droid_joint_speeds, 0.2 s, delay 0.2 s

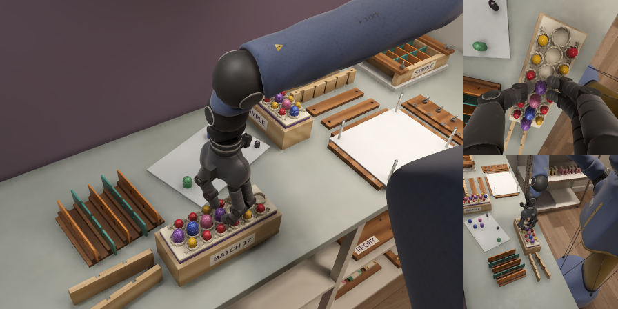R joints 122 10 -108 117 -65 23 -23, 573 112 124, 0 0 -100, -76 -65 0, 21, tips 0 -23 176, 15 20 177, -15 22 178. Torso joints 594. Camera -24 235 866, 70 -16 -69, -18 -98 4

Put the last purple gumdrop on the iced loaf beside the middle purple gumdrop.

[0.09, 0.04, 0.06, -0.04, -0.05, 0.13, -0.05, 0.85, 0.000, 0.000, 0.000, 0.000, 0.000, 0.000, 0.000, 0.000, 0.000, 0.000]
